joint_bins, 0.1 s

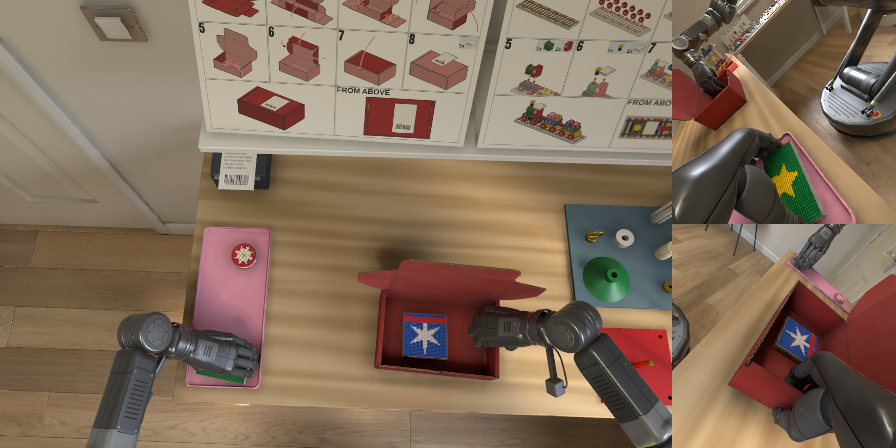R joints 79 26 -74 70 97 -70 -52, 562 -76 26, 0 -9 -100, 1 100 -9, 5, tips 14 36 123, 21 55 124, 5 57 124, -12 57 122, -28 57 109. L joints 60 70 -58 72 116 -87 -97, 433 447 18, 0 0 -100, 5 100 0, 96, tips 15 11 123, 21 -101 125, 4 -101 125, -13 -101 122, -28 -96 107. Torso joints 208. Base. Camera 369 202 1163, 33 6 -94, 16 -99 -1

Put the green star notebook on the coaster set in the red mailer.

128 128 128 128 128 128 128 0 128 128 128 128 128 128 128 128 128 128 128 128 128 128 128 128 128 128 128 128 128 128 219 128 128 128 128 128 128 128 128 128 128 128 128 128 128 128 128 128 128 128
